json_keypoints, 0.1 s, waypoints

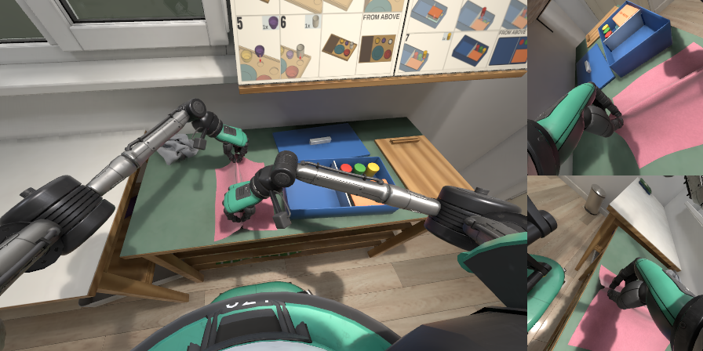R 334 16 69, 0 1 -100, 4 100 1, 0, tips 17 41 123, 19 54 124, 6 45 63, -10 43 56, -22 42 51. L 552 8 69, 0 0 -100, -2 100 0, 0, tips 15 -33 124, 17 -46 124, 6 -45 63, -10 -43 56, -22 -42 51. Base. Head -8 49. Camera 113 -11 567, 58 -9 -81, -14 -99 1
{"right": {"points": [333.8, 14.6, 189.0, 333.5, 5.8, 68.9, 334.3, 25.7, 69.1], "thumb": [16.9, 40.8, 123.2], "index": [18.6, 54.3, 124.5], "middle": [6.1, 44.6, 63.1], "ring": [-10.1, 43.0, 56.0], "little": [-21.8, 41.5, 50.6]}, "left": {"points": [552.2, 8.9, 189.1, 551.8, 18.4, 69.0, 552.1, -1.6, 69.1], "thumb": [14.5, -32.8, 124.1], "index": [17.5, -46.2, 124.0], "middle": [6.2, -44.7, 63.0], "ring": [-10.4, -43.3, 55.7], "little": [-22.0, -41.6, 50.9]}, "base": [0.0, 0.0, 0.000], "head": [-0.140, 0.856]}

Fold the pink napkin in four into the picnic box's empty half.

{"right": {"points": [334.1, 14.0, 196.6, 333.4, 5.6, 76.4, 334.5, 25.6, 76.7], "thumb": [17.2, 55.8, 117.0], "index": [19.5, 39.0, 117.7], "middle": [6.0, 44.7, 63.1], "ring": [-9.6, 41.7, 56.6], "little": [-20.9, 40.3, 51.6]}, "left": {"points": [552.6, 9.6, 196.0, 551.7, 18.6, 75.9, 552.2, -1.4, 76.1], "thumb": [17.1, -52.1, 117.7], "index": [21.4, -28.4, 114.7], "middle": [6.2, -44.8, 63.0], "ring": [-10.6, -43.6, 55.4], "little": [-21.4, -40.8, 50.9]}, "base": [0.1, 0.5, 0.000], "head": [-0.142, 0.853]}
